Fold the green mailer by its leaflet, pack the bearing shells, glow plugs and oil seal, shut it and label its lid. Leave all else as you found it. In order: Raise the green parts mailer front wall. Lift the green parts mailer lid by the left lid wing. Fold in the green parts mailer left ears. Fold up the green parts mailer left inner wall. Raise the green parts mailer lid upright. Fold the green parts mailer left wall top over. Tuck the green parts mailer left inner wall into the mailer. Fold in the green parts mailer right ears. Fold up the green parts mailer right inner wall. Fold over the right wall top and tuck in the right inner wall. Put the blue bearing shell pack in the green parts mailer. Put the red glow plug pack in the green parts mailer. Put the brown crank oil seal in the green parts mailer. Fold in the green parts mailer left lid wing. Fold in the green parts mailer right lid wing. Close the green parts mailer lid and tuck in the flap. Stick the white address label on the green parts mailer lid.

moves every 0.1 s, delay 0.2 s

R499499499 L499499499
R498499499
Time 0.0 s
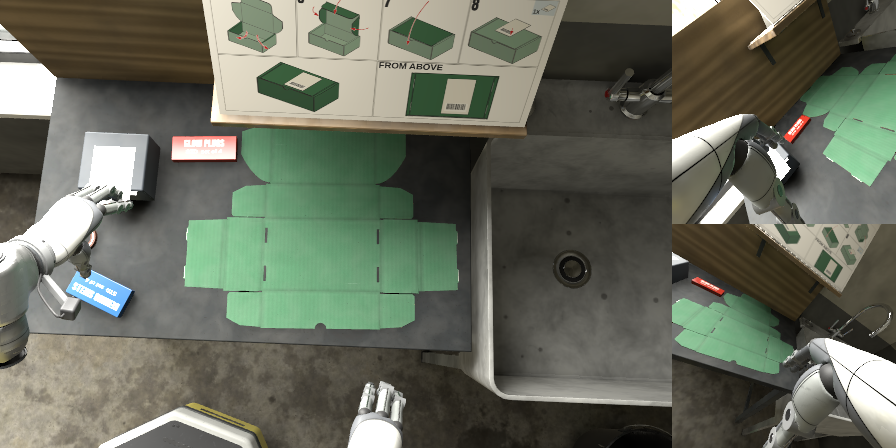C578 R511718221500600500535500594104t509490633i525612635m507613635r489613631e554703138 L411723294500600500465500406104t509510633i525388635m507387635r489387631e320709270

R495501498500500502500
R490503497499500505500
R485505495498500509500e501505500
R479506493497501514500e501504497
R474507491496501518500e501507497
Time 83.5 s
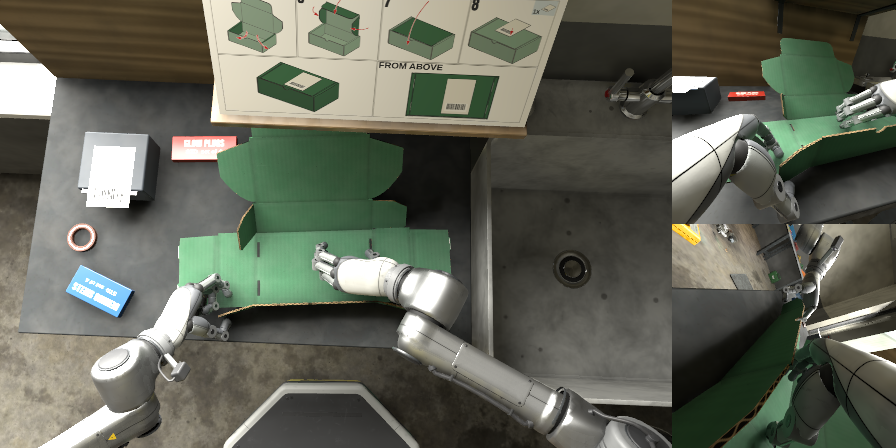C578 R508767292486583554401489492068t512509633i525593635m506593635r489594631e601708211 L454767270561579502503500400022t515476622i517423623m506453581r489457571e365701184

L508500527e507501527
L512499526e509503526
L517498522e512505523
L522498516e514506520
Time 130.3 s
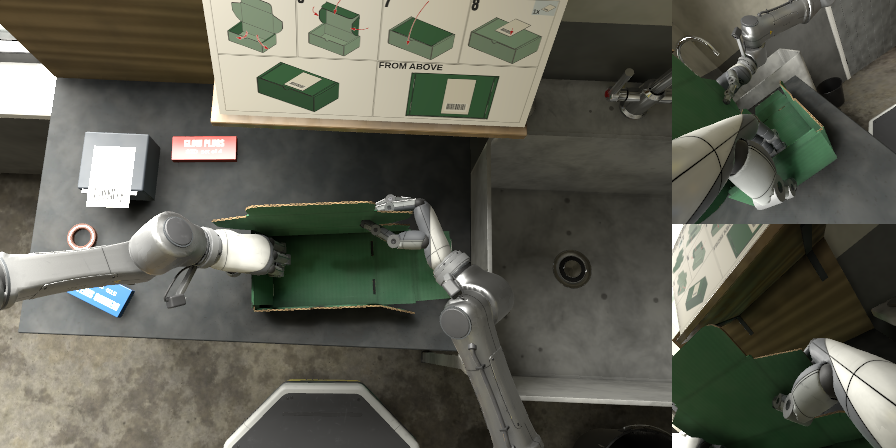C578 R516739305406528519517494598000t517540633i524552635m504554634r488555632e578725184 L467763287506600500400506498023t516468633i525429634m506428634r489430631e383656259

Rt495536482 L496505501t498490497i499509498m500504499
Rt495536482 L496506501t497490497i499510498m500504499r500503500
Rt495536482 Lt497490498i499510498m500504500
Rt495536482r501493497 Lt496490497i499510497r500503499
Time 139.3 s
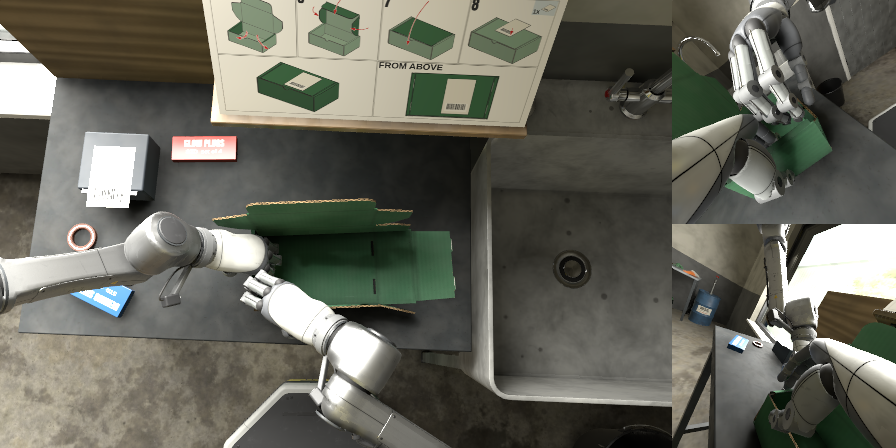C578 R471748268458590515432458560041t514522634i525579635m506580635r489580631e572726186 L465765287507600500400507499003t517458632i526439634m506439634r490439630e382658257

R503508496500498500500 Lt491482493i498510496m499506497
R502507497500498500500 L500501498t491483494m499505498r500503499
R501506498 Lt491483494
R501507499m501498500 Lt491484494i498509497
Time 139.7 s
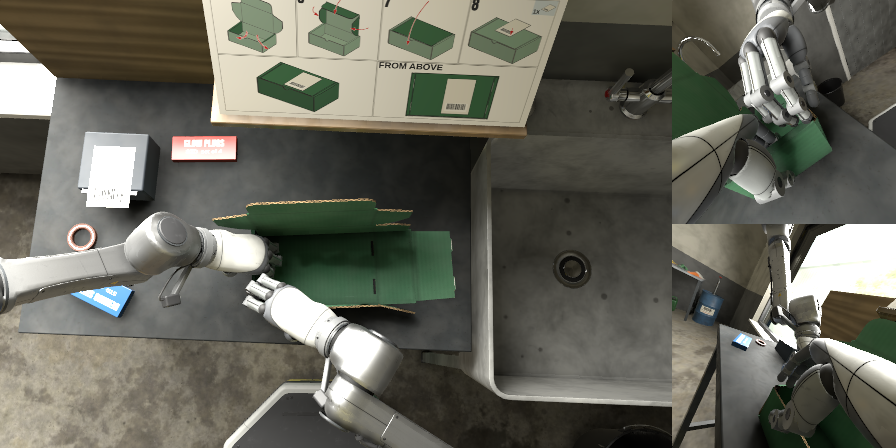C578 R472751267458590515431458558041t514522634i525579635m506580635r489580631e574726186 L465765287507600500400507499004t517459632i526439635m507438634r489439630e382659257

R500509499m501497500 Lt491484494
R500511499m500496501 Lt491484494
R500512498m499495501 Lt491484494
R501513498m499493502 Lt492483494i499510497
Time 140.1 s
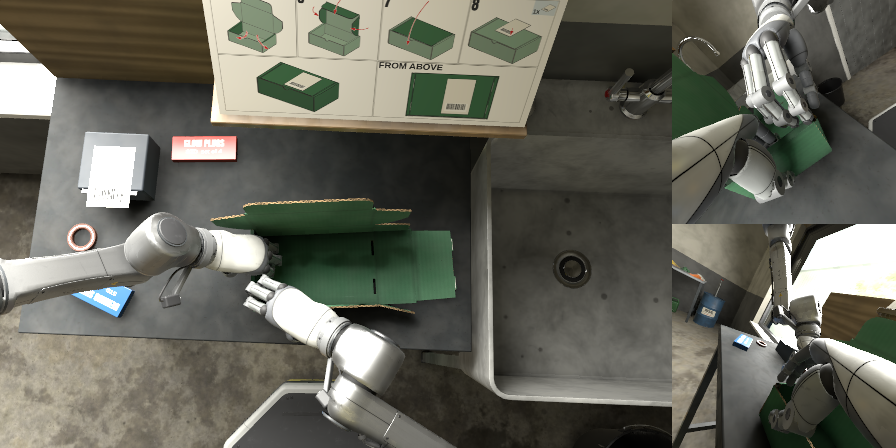C578 R472752266457589515430457557042t514522634i525579635m507583634r489580631e575725186 L465765287507600500400507498004t517459632i525439635m506438634r489438630e382659257

R501515499498500498500m499492502 Lt492483494
R501515499m499491502 Lt492484494i499510496
Rm498489501 Lt492483494
Rm498488501 Lt492483494
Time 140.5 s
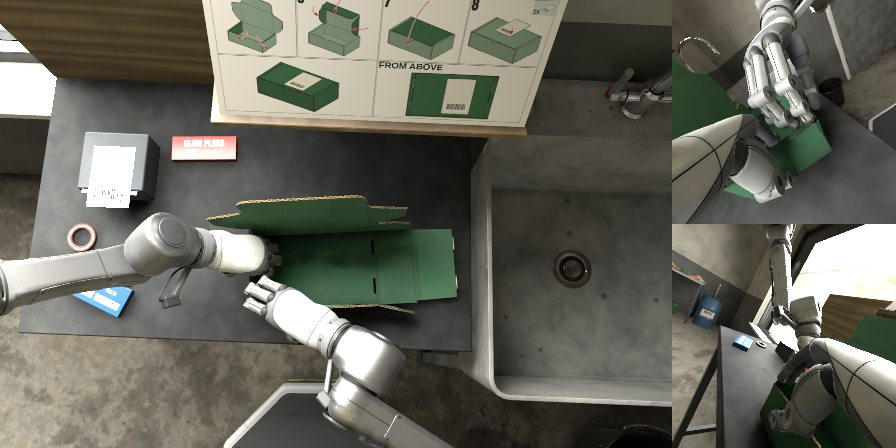C578 R472753266456588516431455556043t514522634i525579635m508585635r489580631e575725186 L465765287507600500400507498004t517459633i525439635m506438634r489439630e382659257

Rm498486501 Lt492483493
Rm498486500 Lt492483493
Rm497485500 Lt492483493
Rm497484500 Lt492484493
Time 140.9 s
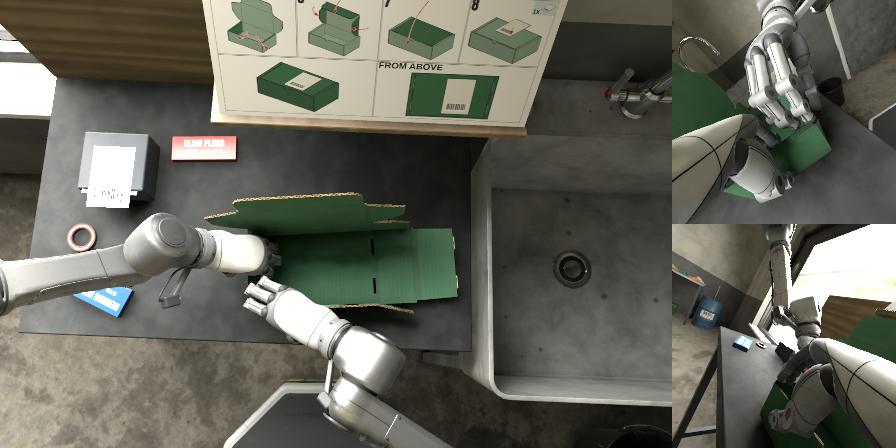C578 R472753266455588517431454556043t514522634i525579635m508585635r489580631e576725185 L465765287507600500400507498004t517459633i525439635m506438634r489439630e382659257

Rm498484500 Lt492484494
Lt491483494
R501506499m499485499 Lt492472487i497517493m500509496r501505498
R501492499 Lt493469484i496519491m500510495
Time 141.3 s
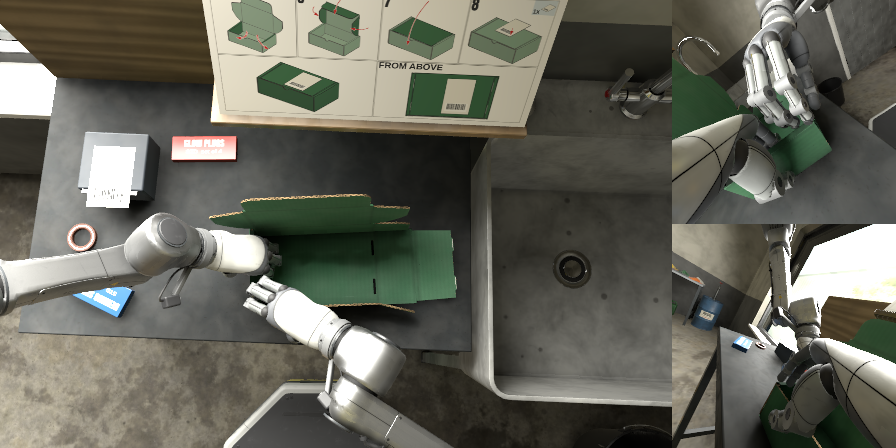C578 R472752266455588517431454556042t514522634i525579635m506581635r489580631e576725185 L465765287507600500400507498004t517459632i525439635m506438634r489438630e382659257

R511480500 Lt493469484m499511495
R526468501m501502499 Lt493469485i497520491
R540469501m501510501 Lt493470485i499522490
R546474501m501511501 Lt493470485i498521490
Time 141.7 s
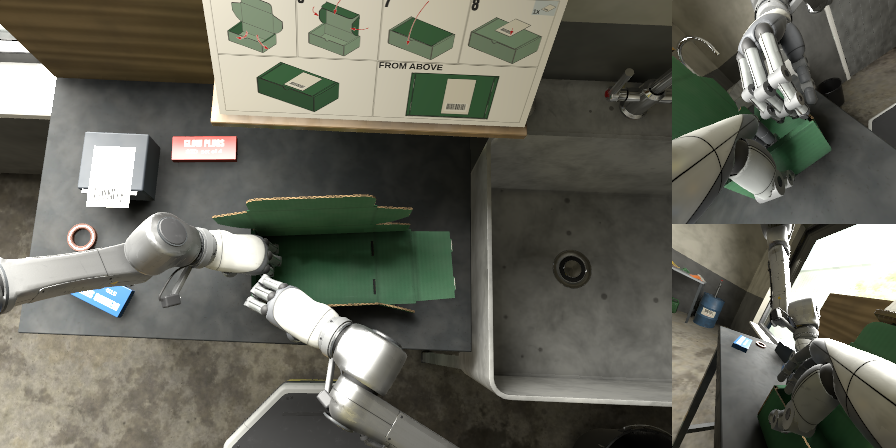C578 R473750266457589515430457557035t514522634i525579635m505568635r489580631e577725187 L465765287507600500400507499003t517458632i523438635m507438634r490438630e382659257

R543479502e540482503 Lt493469485i497520491
R535484501 Lt493469485i500523489
R522490501m500501500 Lt493470485i499523489
R509495500 Lt493469484i495519491
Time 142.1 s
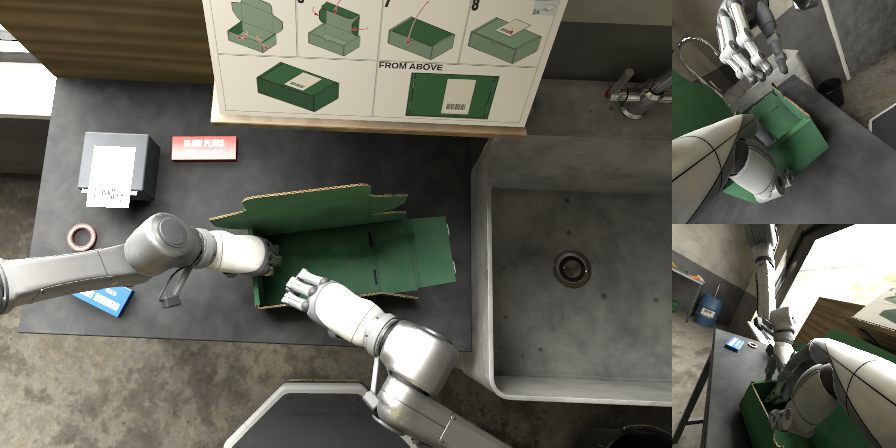C578 R491737267458589515430458558040t514522634i525579635m506578636r489580631e594719188 L465765287507600500400507499003t517458632i522438635m506439634r490440629e382659257

Lt493469484
Lt493469484i498521490m500511494
Lt493469485i500523489
Lt493470485i500523489
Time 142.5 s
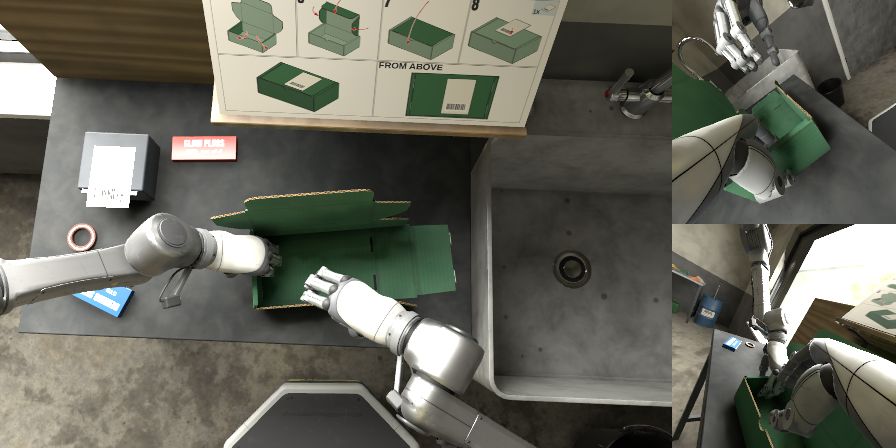C578 R497735267458590514430458558041t514522634i525579635m506579636r489580631e600716188 L465765287507600500400507499003t517458632i522438635m506439634r490440630e382659257

Lt493469485
Rt499495501i499507502m500494497r500498499 Lt493469485
Rt497485502i496518502m499477481r499482490 Lt493469485
Rt496475500i495524500m500471464r499467471 Lt493469485i499522490
Rt496474498i494524498m501478456r500468452 Lt493469485
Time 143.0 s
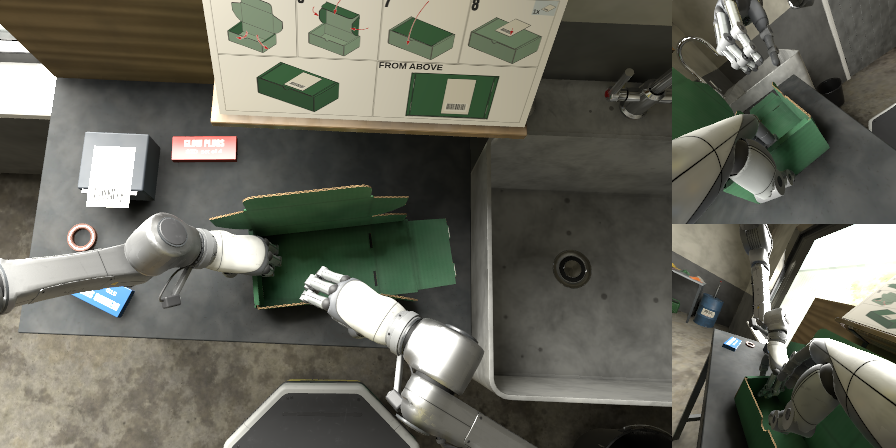C578 R497735267458590514430458558043t513520635i524583637m506575634r489578631e600716188 L465765287507600500400507499003t517458632i522438635m507439634r490440629e382659257

Rt497482497i495516497m501491466r501483452 Lt493469485
Rm501498485r501497472 Lt493469485i498521490
Rm500499493r501501490 Lt493469485
Rm500500496r500500497 Lt493469484
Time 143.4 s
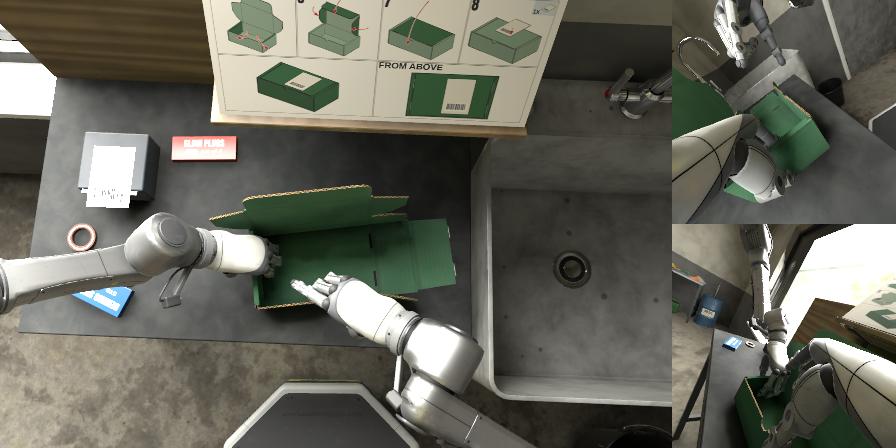C578 R497735267458590514430458558072t509491633i517612635m506548585r489543577e600716188 L465765287507600500400507498003t517458632i524438635m507439634r490440629e382659257

R503500500499501501500t501504501i500498501 L498501499t493469484i496519491
R511501504495506502500t501508501i499494501 L494500499t493469484
R518503508491510503500t502511501i500491501 L488499499t493469485i495518492
R520503510490511504500t502511500i500490500 L482499499500499500500t493468484i494515493
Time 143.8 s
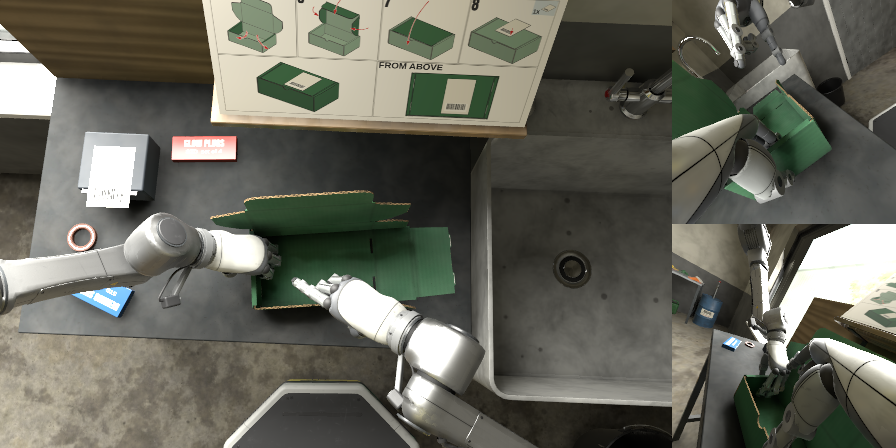C578 R498735268457589513431458559071t509492634i517611635m506548580r489543572e600715188 L465765287507600500400507498003t517458632i528439635m507439634r490439630e382659257

R520503509490511504500t501509500i500490500 L480500499t493468484
R520503509490512504500t502509496i500490498 L483500499500499500500t493469484i495517492
R520503509490512504500t502509493i500490495 L488500500t493469484i495518491
R520504509490512504500t503510490i500490491 L495501500t493469485
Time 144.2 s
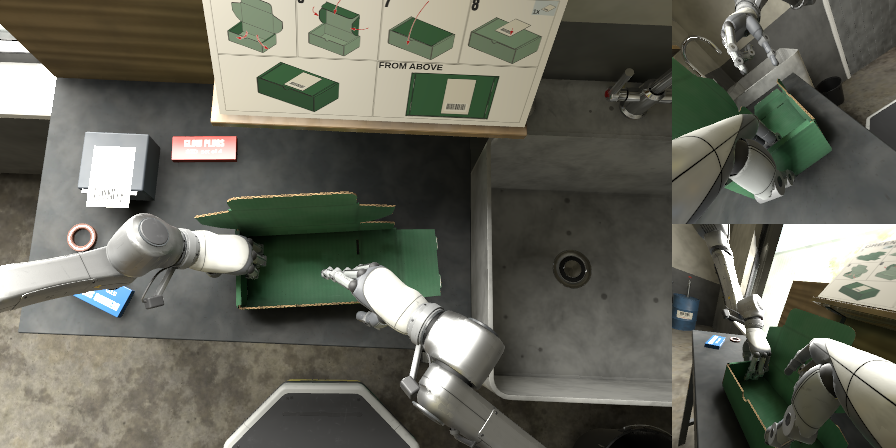C578 R507736272453588507445465575051t511505634i516598635m506548580r489543572e600716184 L458765287507600500400507497003t517458632i527439635m507439634r490439630e378658254

R521503510490512503500t502510491i500491490 L499502500t493469485
R521503510490511503500t502510494i500491493 L500503500t493469485i497520491
R520504509490511504500t500502501i500497500r500500499 L500505500t493469485
R520504509490512504500t499495503i500501501 L500506499t493469484
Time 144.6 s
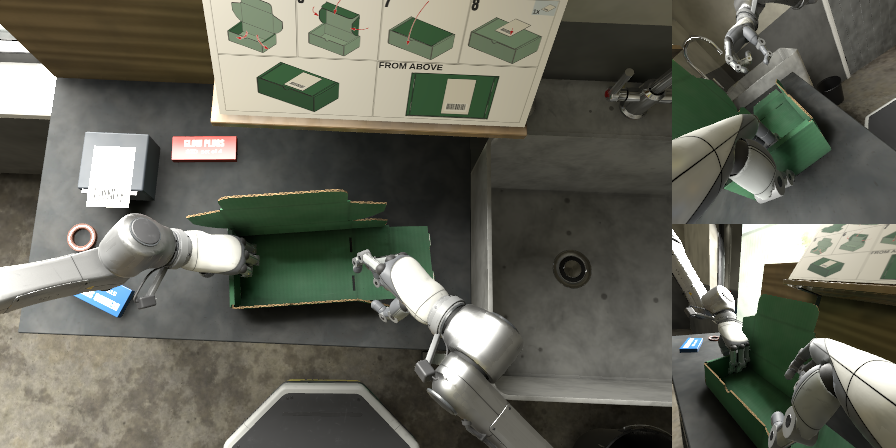C578 R514738275449586503459473587033t514517624i516585626m506548580r489543572e600716181 L455765287507600500400507497003t517458632i524439635m507439634r490439630e376658253

R520504510490512503500t499496500i500499499 L500507499t493469485i495518492m499510495
R521504512490511503500t500501497 Lt493469485
R520506514491511504500t501505498i500497499r500500501 Lt504466483i495520491m499509496r499502500
R520510520491511504500t501505499i500497500 Lt504466483
